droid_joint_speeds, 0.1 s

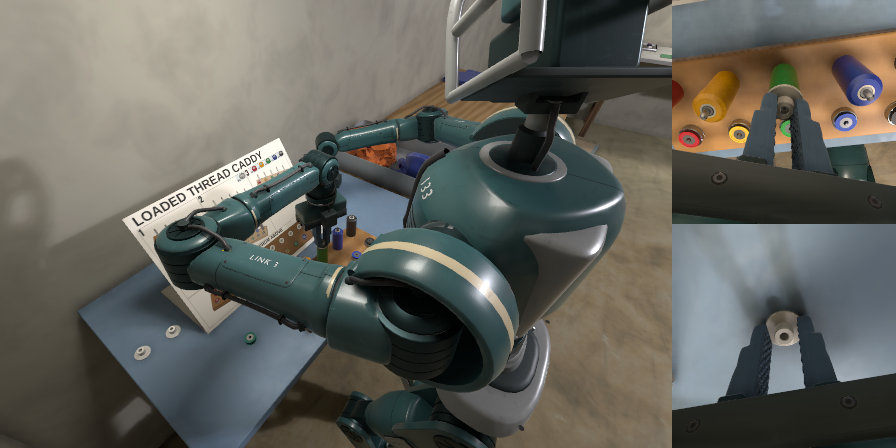R joints 72 39 -86 83 77 -80 26, 519 -216 17, 1 1 -100, 31 -95 -1, 23. L joints 85 16 -93 107 84 -88 70, 366 -2 106, 0 0 -100, -36 -93 0, 13. Torso joints 399. Base. Camera 13 424 656, 44 -60 -67, -81 -59 0

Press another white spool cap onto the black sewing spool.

[0.00, 0.00, 0.00, 0.00, 0.00, 0.00, 0.00, 0.99, 0.00, 0.00, 0.00, 0.00, 0.00, 0.00, 0.00, 0.74, 0.000, 0.000, 0.000, 0.00]
